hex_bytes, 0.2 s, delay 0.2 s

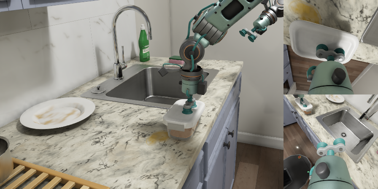R 423 216 1130, -80 55 -24, -50 -37 78, 40. L 125 364 768, -5 100 1, 44 1 90, 40. Camera 1340, -3 37 93, 100 7 0

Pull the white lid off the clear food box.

80280080580080080000080680378E800800800000
